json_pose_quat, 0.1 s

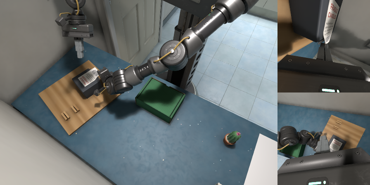R 622 -135 324, 47 32 -82, 56 -83 -1, 0. L 553 -172 92, -17 -88 -45, -9 -44 89, 0. Base. Camera 815 395 857, -35 -36 -86, -67 74 -4
{"right": {"position": [0.622, -0.135, 0.324], "rotation": [0.090, -0.913, -0.277, -0.287], "gripper": 0.000}, "left": {"position": [0.553, -0.172, 0.092], "rotation": [0.522, 0.848, -0.083, -0.049], "gripper": 0.000}, "base": [0.000, 0.000, 0.000]}

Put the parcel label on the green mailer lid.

{"right": {"position": [0.623, -0.135, 0.324], "gripper": 0.002}, "left": {"position": [0.553, -0.171, 0.090], "rotation": [0.520, 0.849, -0.083, -0.049], "gripper": 0.004}}
